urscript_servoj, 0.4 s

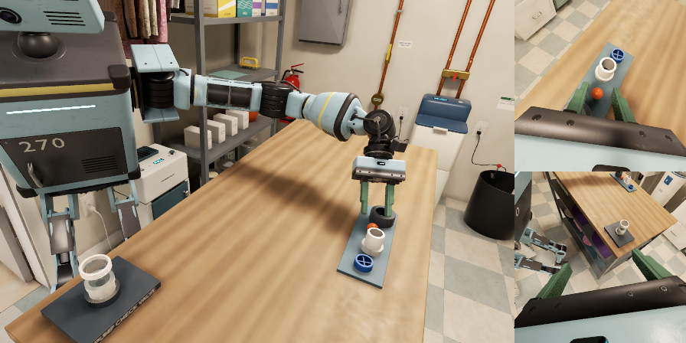R joints 85 61 -16 120 -58 90 -48, 401 -232 1111, 7 76 -64, 93 18 31, 110. L joints 101 73 -68 51 -58 68 -66, 582 630 917, 57 -39 -72, -57 -82 -1, 42. Torso joints 370. Base. Camera 971 118 1328, -78 40 -49, 43 90 5
servoj([1.4791, 1.0673, -0.2855, 2.0868, -1.0096, 1.5673, -0.8435]) # right
rq_move(0) # right
servoj([1.7634, 1.2734, -1.1827, 0.8861, -1.0102, 1.1859, -1.1471]) # left
rq_move(157) # left
set_torso([0.370])
set_base([0.000, 0.000, 0.0000])

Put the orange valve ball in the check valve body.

servoj([1.7222, 1.2436, -1.1804, 0.8559, -0.9915, 1.1536, -1.1792]) # left
set_base([0.000, 0.000, 0.0003])
